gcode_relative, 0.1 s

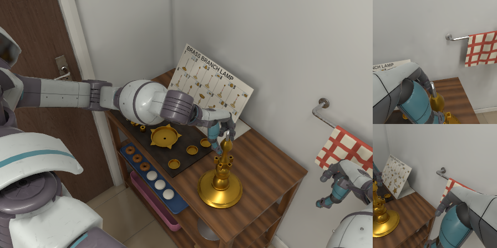R 667 -505 323, -15 32 -94, 90 44 0, 43, tips 21 15 153, 22 101 155, 9 55 93. L 604 -182 283, 9 -36 -93, -98 -18 -3, 29, tips 22 -24 154, 22 -92 155, 8 -54 92. Base. Camera 61 -608 1117, 44 51 -74, 76 -65 0

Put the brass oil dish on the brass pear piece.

T1 G91 G1 X0.0 Y0.0 Z0.0 A0.0 B0.0 C0.0 S42.2
T2 G91 G1 X0.4 Y-0.2 Z0.5 A0.0 B0.0 C0.0 S29.3
